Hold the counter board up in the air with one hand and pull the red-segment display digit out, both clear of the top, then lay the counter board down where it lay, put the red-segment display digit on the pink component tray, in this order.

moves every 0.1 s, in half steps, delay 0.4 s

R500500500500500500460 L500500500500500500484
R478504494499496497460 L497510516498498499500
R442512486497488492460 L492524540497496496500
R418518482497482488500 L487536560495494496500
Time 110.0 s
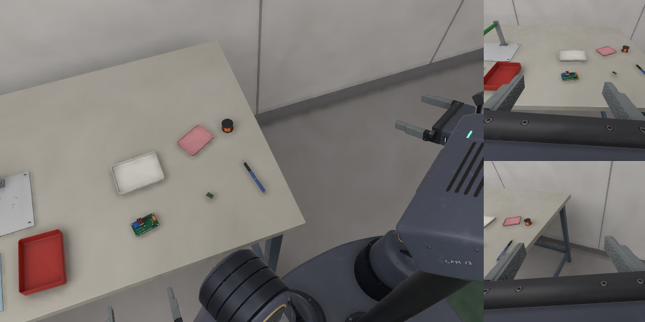C558 R600698412431534564569503572110e617636313 L446710298465529589594506534110e499633282

R410520480498480486460 L483544569495492496500
R405522478498480486460 L482550577494490495500
R401522476498480486460 L482552580494490495500
R401522476498478486468 L484550581494490495500
R401520476498478486500 L483552578494490493500
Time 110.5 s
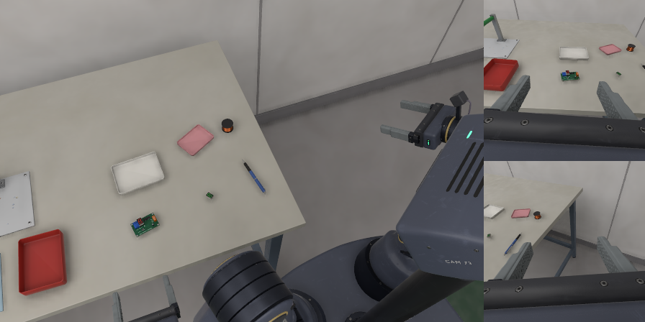C558 R589701409428539558563501578090e618637310 L444715306464531588593505537094e500633282

R401522476496478485500 L483556578494492493500
R401522476496480485500 L484558576494492495500
R401522476496480485500 L485558575494492495500
R403522477496478485500 L486558568495492496500
R423516482498482490500 L490546550497494496500
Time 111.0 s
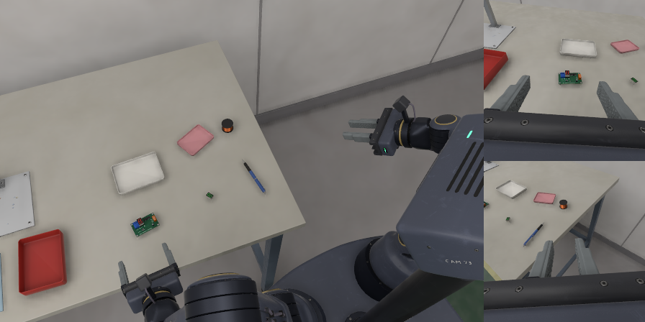C558 R559707402425552540544494590030e623637314 L438731330458539582589502545094e492635276

R449510487499488493500 L495528529496496498500
R465506490498492495500 L500514515e474518503
R470506493500494496500 L499512513498498499500e478516501
R471506491500494496500 L497514512
R469504490497492496500 L499514513
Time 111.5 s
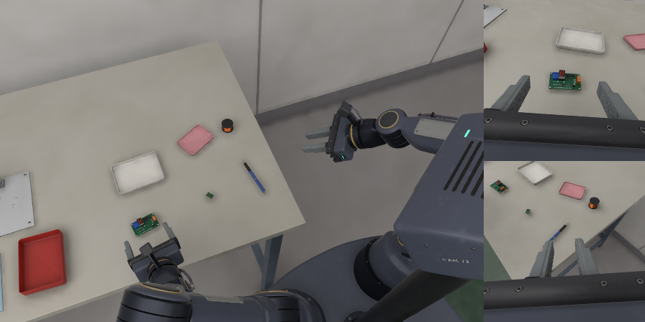C558 R534713396426563525526492596030e627635335 L434746347455544578586500550094e468646275

R467504491497492496500 L499510511500498500500
R458506491500492496500
R452510489499490493500
R453510487499490493500
R443512485498488490500
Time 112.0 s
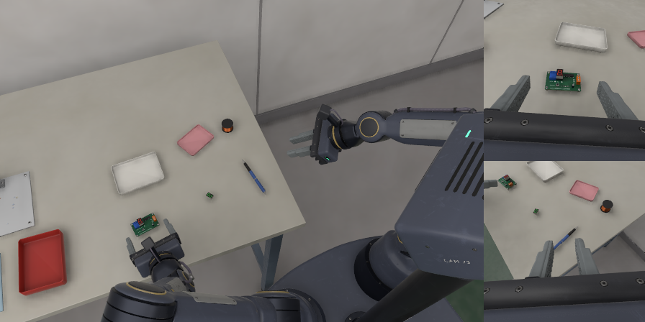C558 R526715394428566520520492598030e628637350 L434749351454545576586500551094e461650277

R423516480499484488500
R407520477498480486500e404512559
R405520476498478486500e394512543
R408520475498478486500e392514527
R409518473498480486500e389518515
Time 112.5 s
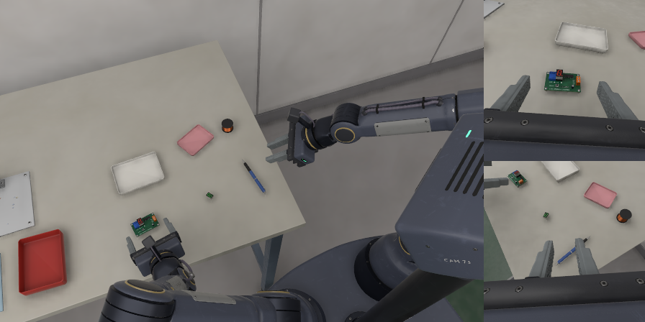C558 R513718391431571512510493599030e621640368 L434750351453545576585500552094e460651277

R409518473498480486500e392524514
R412518476497480488500e398534516
R423516482496482489500e411540516
R429514482498484490500e417544512
R448508484499488493500e437534508
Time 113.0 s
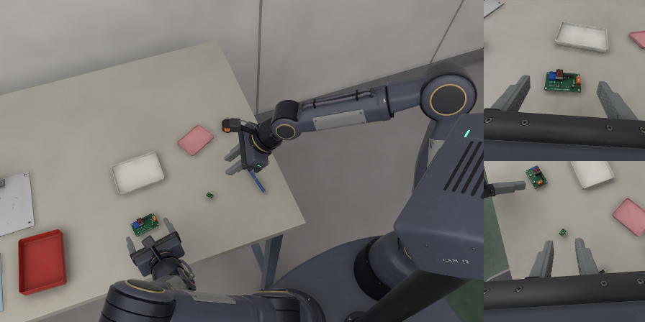C558 R483725384442582496487496599030e592644379 L434750351453545576585500552094e461651277

R479502493
hold
R504498500500500500500
hold
hold
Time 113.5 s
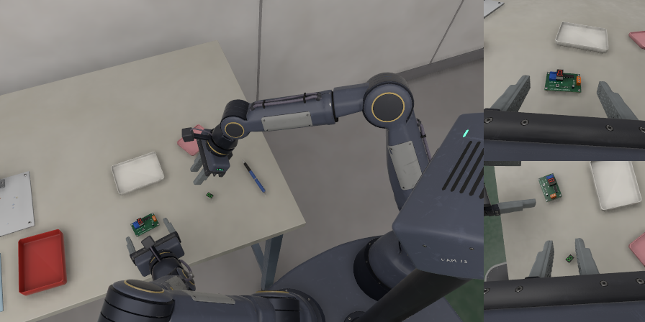C558 R465729380452587486472500596030e568654382 L433750351454545576585500552094e461651277

hold
hold
R505496498 L503494499
hold
hold
hold
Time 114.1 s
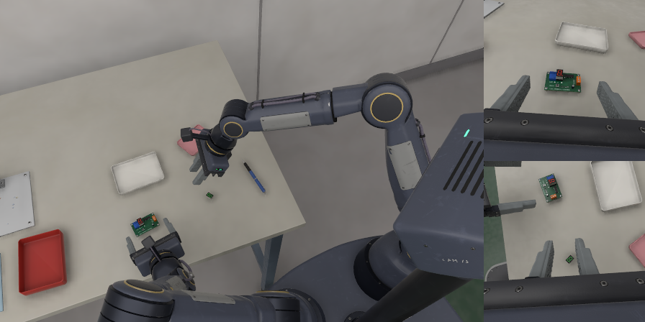C558 R465729380452587486472500596030e568654382 L433750351454545576585500552094e460651277

L490512517
L478524538500498500500
L474530547
L475530544
L483530532500498500500
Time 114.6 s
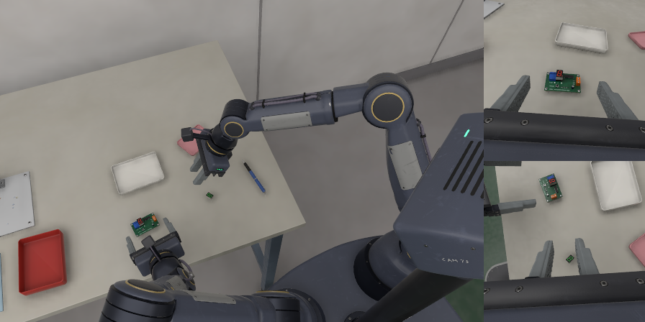C558 R465728379452587486472500596030e568654382 L433750352454545576585500552094e461650277

L490528522
L495524511
L498518504
L502510501
hold
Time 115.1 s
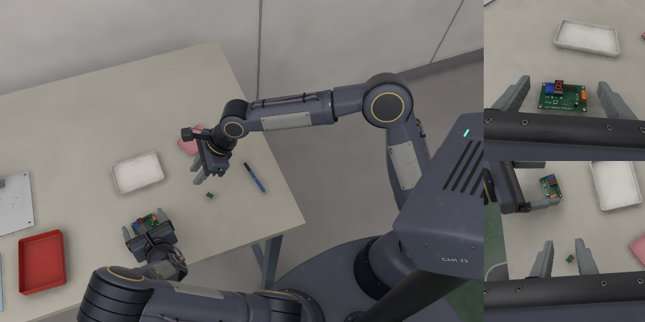C558 R465728380452587486472500596030e568654382 L426759363453546575585500553094e450660285

hold
L503498499500500500462
hold
hold
hold
hold
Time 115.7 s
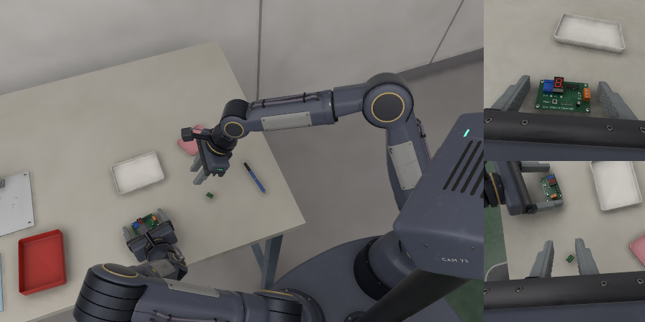C558 R465728380452587486472500596030e568654382 L426762364452546575585500553094e446665288

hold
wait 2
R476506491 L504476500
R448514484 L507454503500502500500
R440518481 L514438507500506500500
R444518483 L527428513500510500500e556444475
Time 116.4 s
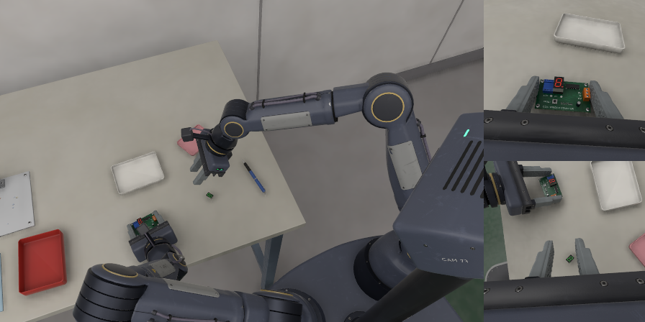C558 R465728380452587486472500596030e568654382 L426762364453546575585500553069e446665287

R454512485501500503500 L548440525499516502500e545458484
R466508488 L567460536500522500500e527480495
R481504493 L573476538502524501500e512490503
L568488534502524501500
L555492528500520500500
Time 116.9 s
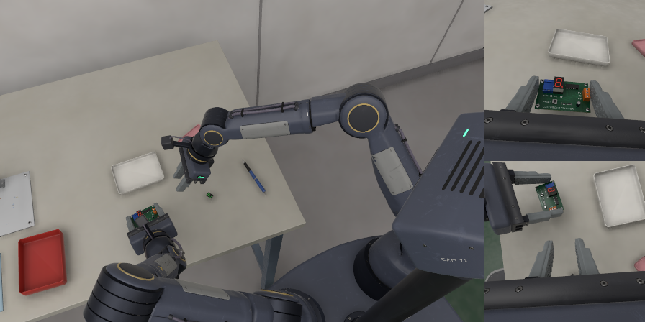C558 R454732376453587486472501596030e556660380 L428752365455546577586500551070e456654284

L544492523500516500500
L527494513
hold
hold
hold
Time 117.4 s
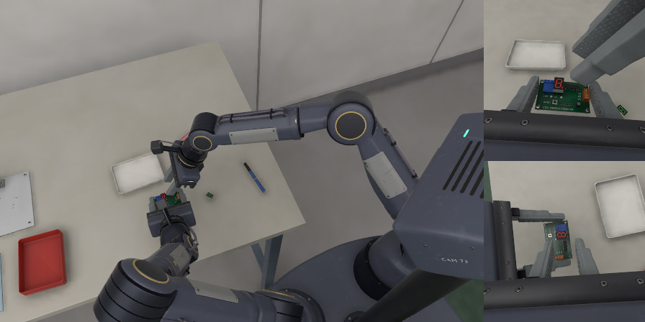C558 R447734374452587486472500596030e552663378 L446744375472546585595500531069e460650285

R500512500
R496524498
R496526498
R497522496
R499518497
